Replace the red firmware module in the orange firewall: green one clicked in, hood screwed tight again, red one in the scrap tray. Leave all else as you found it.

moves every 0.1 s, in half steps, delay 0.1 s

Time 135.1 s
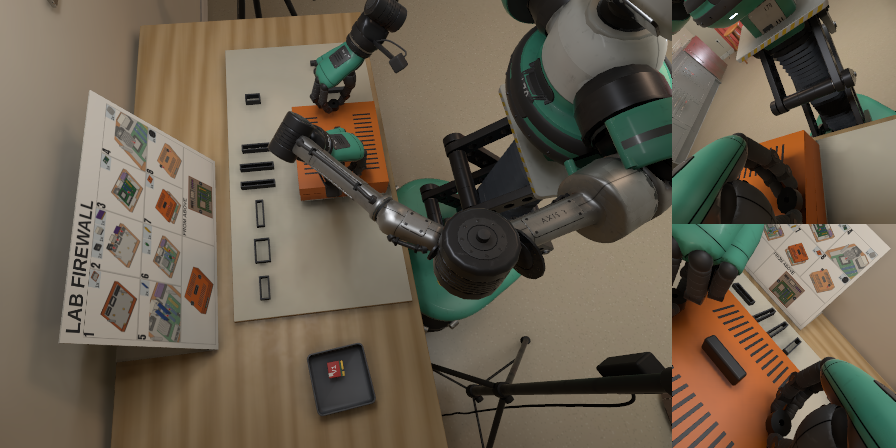C567 R508688406501600499405500470017t514531624i524563625m507564625r490543556l478541551e557615491 L514687360500600501409500458017t514470624i523438626m506438625r489457556l478458551e550626297

R500498498502614500500 L500500498498612500500e481486572
R500498498502614500500t503513496 L500500500498610500500t501486496i499509497m500507498
R500496498502580498500t501506499i499497500m500496499 L500500500498578500500t501493498i500504499m500503499
Rt499500500i500501500m500501500 Lt501500500i500499500m500499500
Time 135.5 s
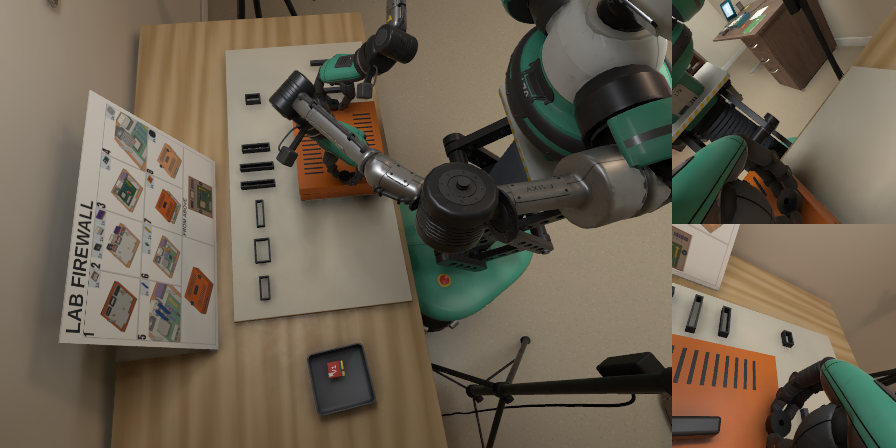C567 R508689406499600499413500549018t514530624i524562625m507564625r490543556l478541551e543617475 L514687360500600500407500536017t514471624i523438626m506438625r489457556l478458551e545623312

R500498498502504498500t500499500i500501500m500501500 L500500500500504500500t500501500i500498500
R500498498502496500500t501499500i500502500m500502500 L500500500500494500500t500501500i499498500m500498500
R500498500502464500500t501498500i500502500m500502500e514488525 L502500498500464500500t500502500i500498500m500498500e502500488
R500500500502422498500t500497500i500504500m500503500 L500500498500420500500t500503500i500496500m500496500
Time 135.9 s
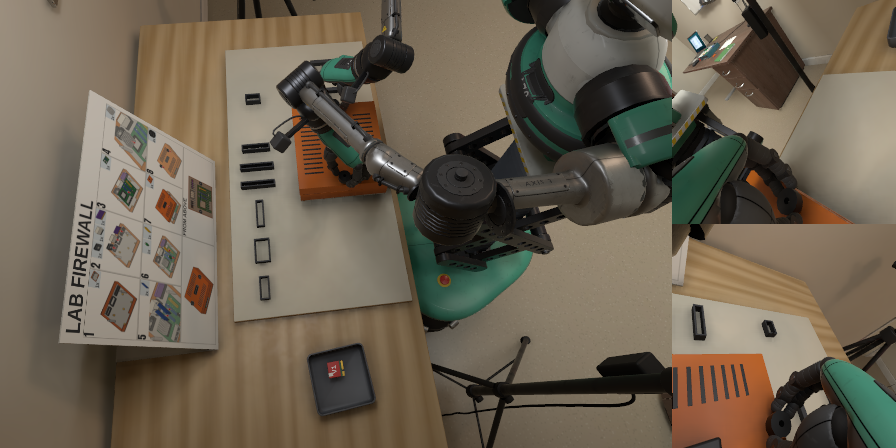C567 R508688405499600499420500560022t514529624i524564625m507566626r490543556l478541551e541617471 L513687360500600500412500548022t514473624i524436626m506436625r489457556l478458551e545623313

R502500502502396498500t500494500i500507500m500506500r500500503l500500503 L500500500500394500500t501508500i500491500m500492500r500502504l500501504e512512447
R504498503500388500500r500499503l500499503 L502500502502388500500t501505500r500501503l500501503
R504498503500390502500t501496500r500498507l501498506e577502577 L502498500502390500500r500502506l501502506e527504419
R502500500500394502500r500499504l500499503 L500498498502392500500t501499500i500499499r500500504l501500503
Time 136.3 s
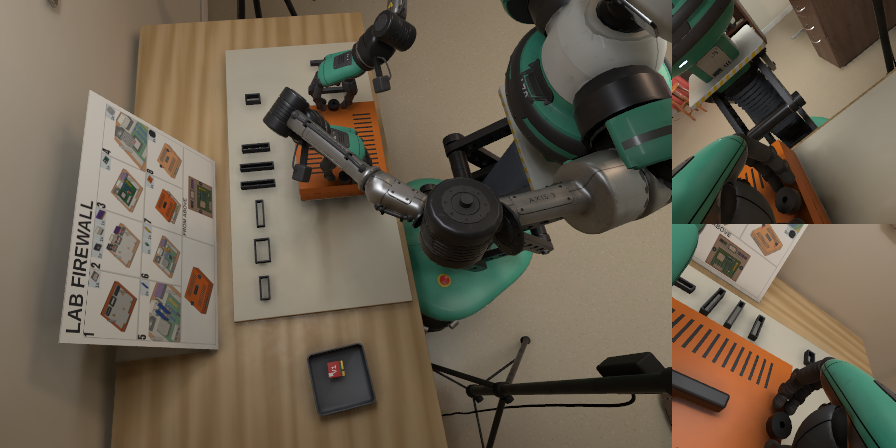C567 R508688405501600500400501497033t514523624i524571625m507571626r490542558l478541553e552616486 L513687360500600499401500483035t514479624i523428626m506429625r490458559l478459553e547625304

R500498500500402500500l500500503e545494535 L500498500502402500500r500500504l500500503
R500500502500414500500r500500502l500500502 L500500500502414500500r500500502l500500502
R497498504498424500500 L500498500502424500500r500500502e538490437
R497500504498428500500r500500502l500500502 L502496500502426500500l501500501
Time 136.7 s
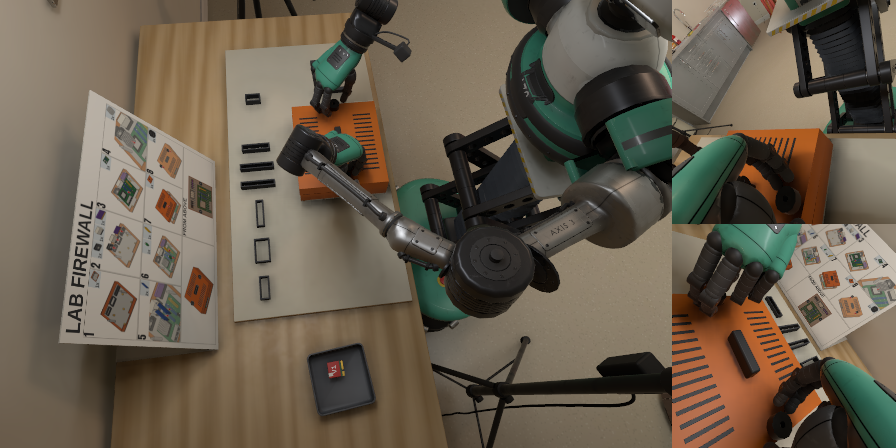C567 R508688405500600501427501432035t515522624i524572625m507572626r490541563l478540557e561615494 L513687360500600499436499423036t515478624i523428625m506428625r490458563l478460557e555626288

R498498502498430500500r500500502e491512495 L502496500502426500500r500500501l501500501
R498500500500428500500l501500501 L500498500502428500500r500501501e537480455
R498500500500426500500 L500500500502428500500
R498496500498424500500 L500496502502424502500r500501501
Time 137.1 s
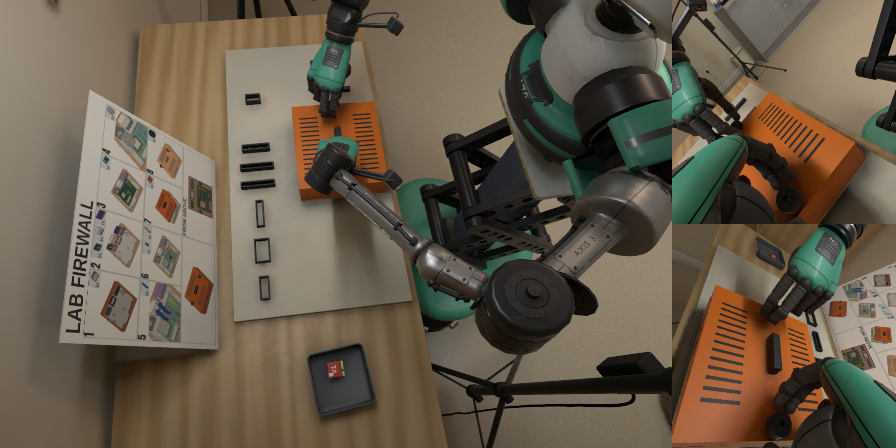C567 R508689406500600501471501404036t515522624i524572625m507572626r490541565l478540559e560616494 L514687360500600499485499401036t515478624i523428625m506428625r490459565l479460559e562622277

R502502500500420498500 L504500501500420500500e527442480
R500500498500422500500 L502496502500424500500
R500500498500430500500 L502496502502432500500
R500500500500434500500e477510476 L504500503502436500500e509480497
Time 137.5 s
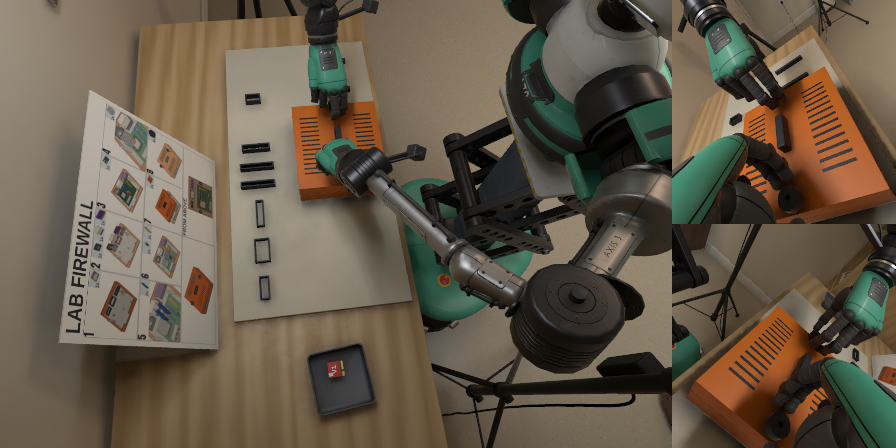C567 R508688405500600500527500404036t515522624i524572625m507572626r490541565l479540559e552620487 L513687360500600499540499408036t515478624i523428625m506428625r490460566l479460559e568611273

R500500500500434500500 L502500500500434500500e505524491
R500500500502424498500 L500500500498424500500e498550490
R498498498502414500500 L498498500498412500500
R500502498502404500500e453502424 L498500500500400500500
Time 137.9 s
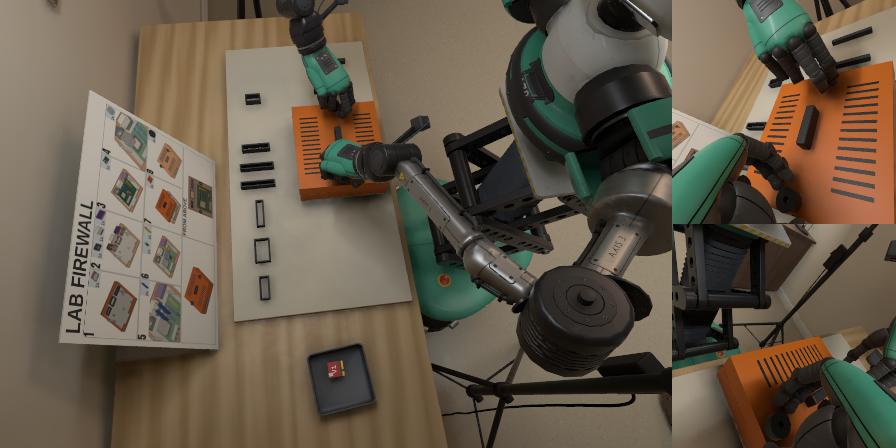C567 R508688405500600499571500429036t515522624i524572625m507572626r490541565l479540559e544621477 L514687360501600499579499439036t515478624i523428625m506428625r490460566l479460559e569613272

R500500500502394500500 L496498501500392502500
R500500502504390501500e466492422 L498498502498388502500
R498500500504388503500i500499500m500499500 L498498500496386501500
R498500500502388502500t500505500i500495500m500494500e481484440 L500500500496386499500t500495500i500504500m500505500
